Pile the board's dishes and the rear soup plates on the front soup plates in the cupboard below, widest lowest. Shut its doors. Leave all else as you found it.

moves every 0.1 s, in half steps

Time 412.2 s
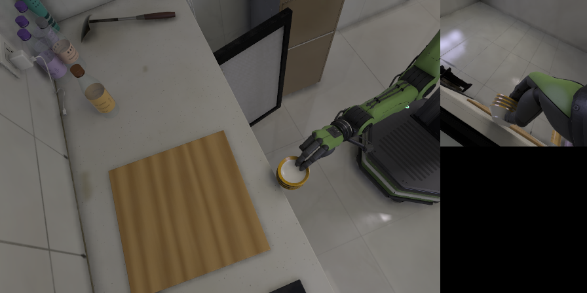C564 R530703325425541448466409476014t516524624i524553625m507554625r490544556e631723401

R506550598501504498500
R494558591501504498500
R486566584
R481572581501502498500t502520495
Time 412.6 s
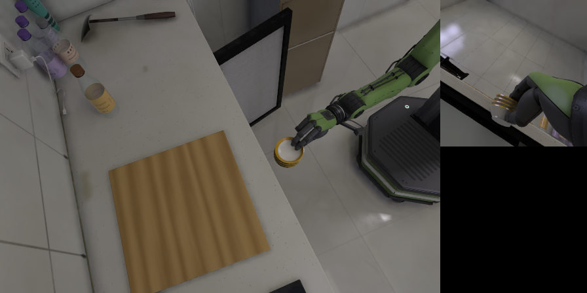C564 R530716347424543451464410477014t516524624i524553625m507554625r490544556e634729419

R478574579
R476572578501500498500
R476572578
R476572578501500498500
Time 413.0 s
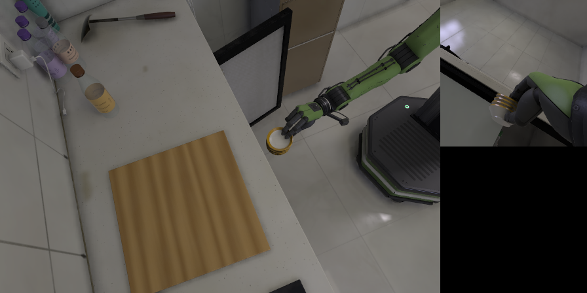C564 R525732365425544452463410476014t516524625i524553625m507554625r490544556e631729433

R477572577502500497500
R478570575502502497500
R481560565i498493498
R483548550503502499500
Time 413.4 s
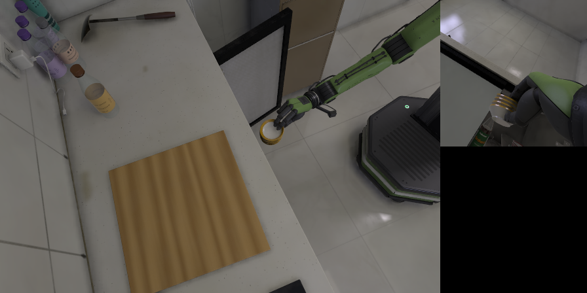C564 R521746379425546452461411475014t516524625i524553625m507554625r490544556e628727441

R488528530
R493510512t501519495i498492497
R499500502500500500500
hold
